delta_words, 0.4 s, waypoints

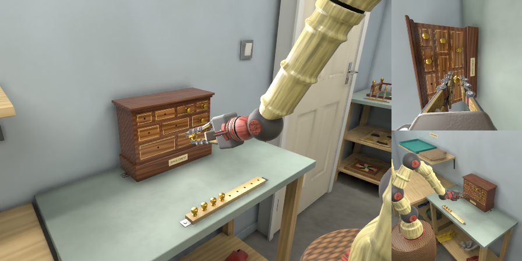R -1 310 769, -60 40 70, 26 92 -30, 15. Base. Camera 462, 0 35 94, 100 0 0

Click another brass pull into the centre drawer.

R left 36 up 8 away 42 tipaway 17 cw 1 tipleft 14 close 8
